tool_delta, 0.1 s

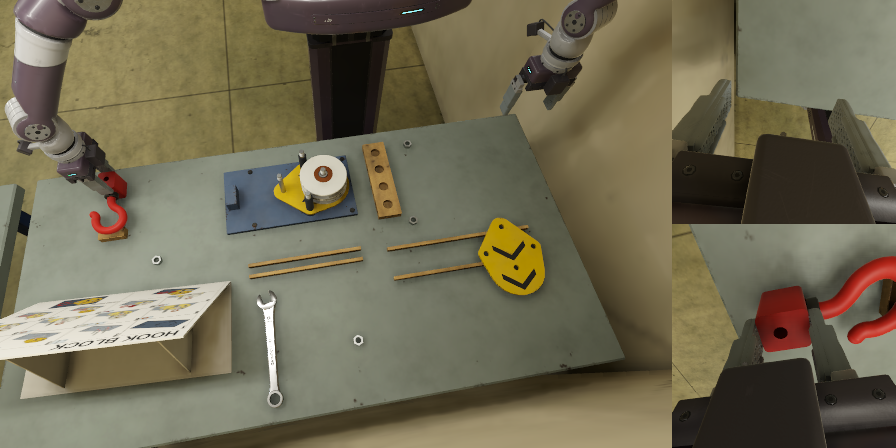R -547 755 442, 1 100 2, 15 2 -99, 45. L 433 665 584, 0 100 -1, -99 0 -15, 94. Base. Camera 816, 0 92 40, 100 0 0

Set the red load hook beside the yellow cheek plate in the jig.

R516504475498499508490 L499499500500500500500 B500500500
